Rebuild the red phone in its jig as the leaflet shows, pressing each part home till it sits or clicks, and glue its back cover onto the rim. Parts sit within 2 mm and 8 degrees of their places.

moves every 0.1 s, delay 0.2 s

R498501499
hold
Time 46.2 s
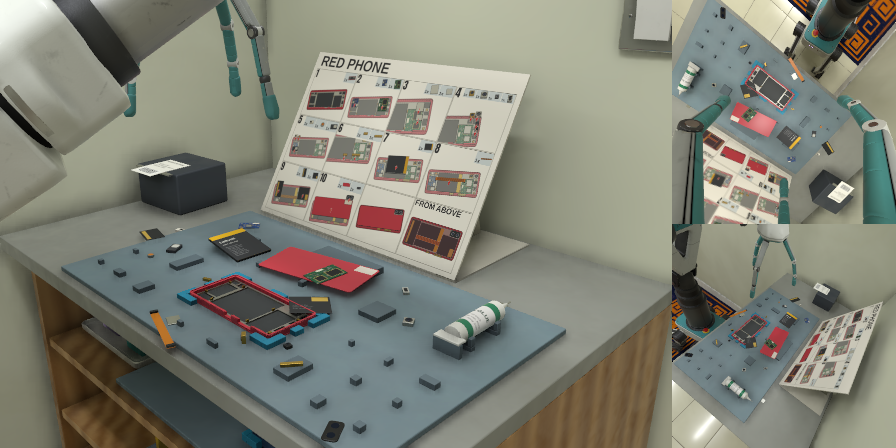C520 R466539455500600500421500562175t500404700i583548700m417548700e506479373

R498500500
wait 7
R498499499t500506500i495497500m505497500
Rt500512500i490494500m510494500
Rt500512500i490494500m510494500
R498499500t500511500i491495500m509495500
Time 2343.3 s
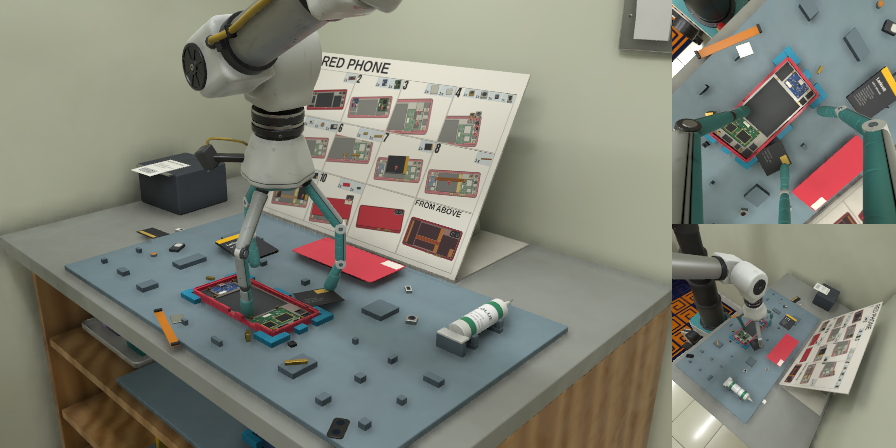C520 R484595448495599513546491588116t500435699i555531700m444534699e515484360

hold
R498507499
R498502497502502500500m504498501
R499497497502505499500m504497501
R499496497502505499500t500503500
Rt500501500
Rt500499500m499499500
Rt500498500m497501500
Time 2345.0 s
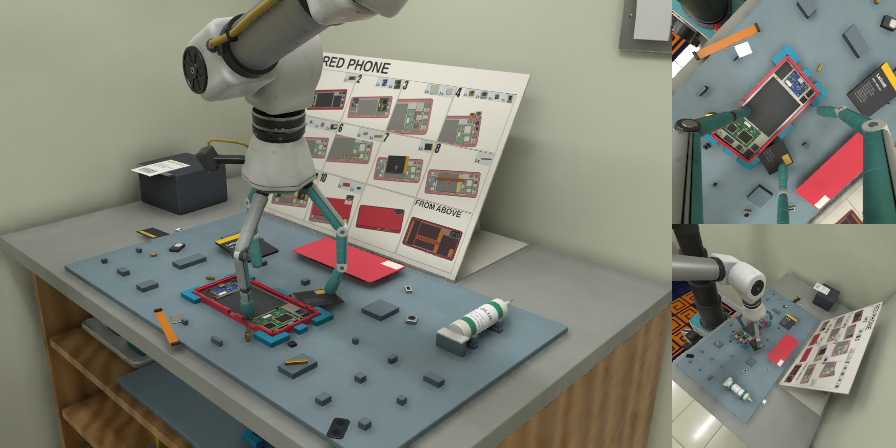C520 R484596448495599514548490587115t500436700i555531700m443530699e515484359

Rm503503502
Rm504503502
Rm504503502
Rm504503501
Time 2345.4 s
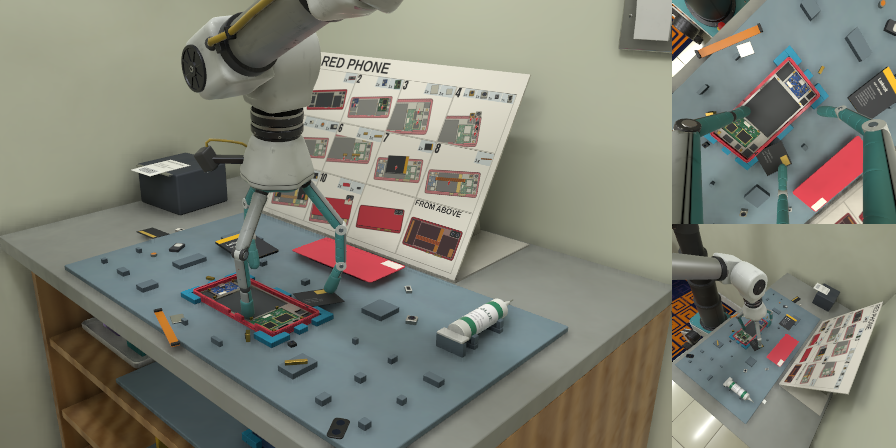C520 R484596448495599513546491588116t500436699i555531700m442531699e515484361

Rm504503501
Rm504502501
Rm504502501
Rm504501501
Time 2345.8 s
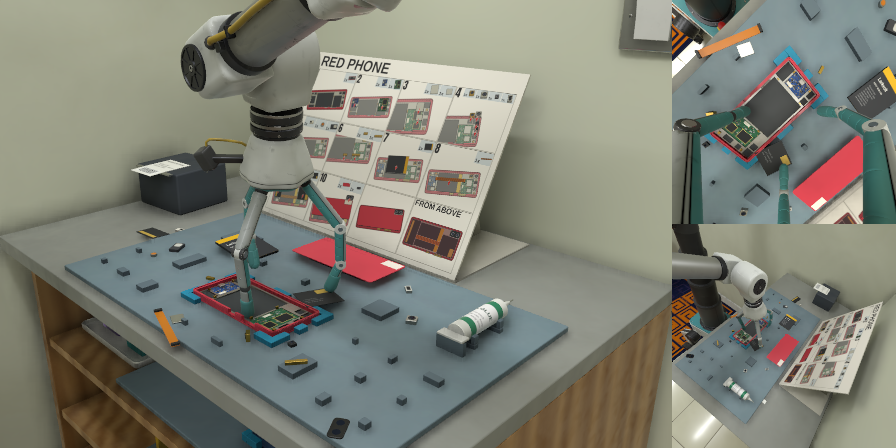C520 R484595448496599512546491588116t500436699i555531700m443533699e515484361

Rm504501501
Rm504500501
hold
hold
Rm504499502
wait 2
R499505498502501501500t500501500m504498501
R499499497502504500500
R500496497503505500500t500502501
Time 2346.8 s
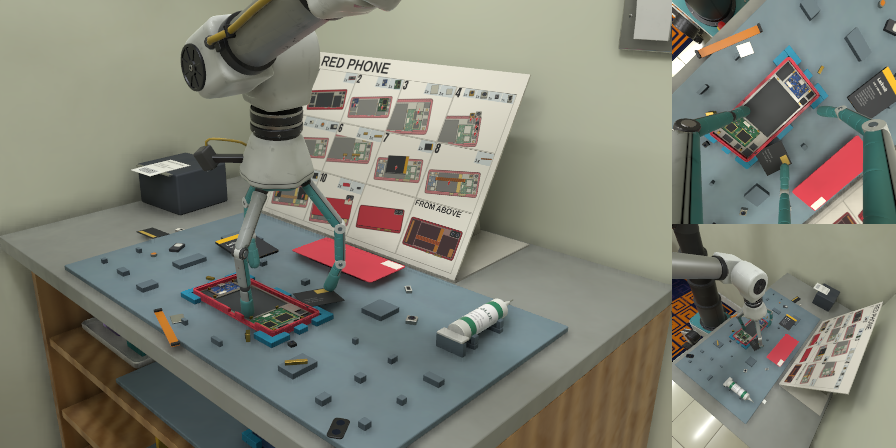C520 R484595448496599513546491588116t500435699i555531700m444534700e515483361

R499496497502504500500m502497501
Rt500500501m500497500
R498499499t500499499m498499499
Rt500499499m497501499
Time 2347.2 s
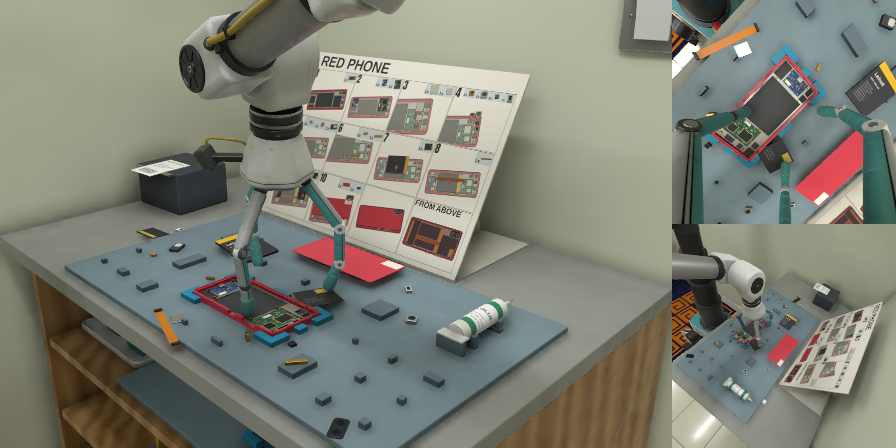C520 R484595448497599515550489586112t500437700i555531700m448532701e515484358

hold
hold
R499505500
R499509500499499501500
R497511501499497502500
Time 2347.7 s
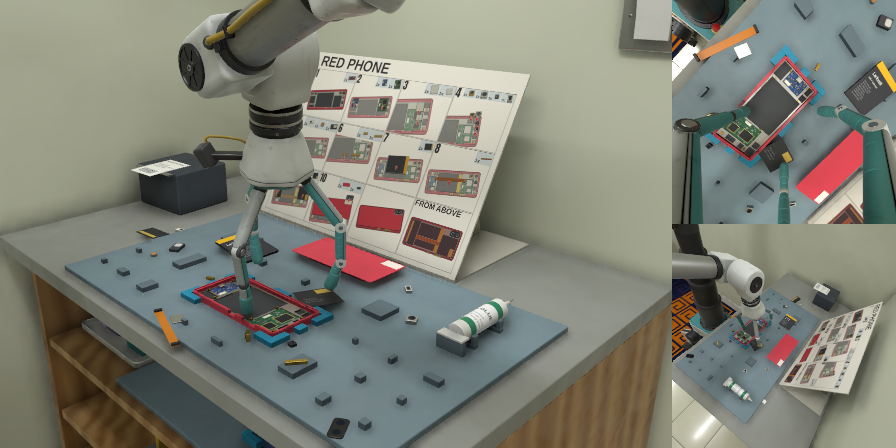C520 R484594448496599515551489586115t500436699i555531700m445532700e515484358

R496508502499494502500
hold
hold
Rm503502501
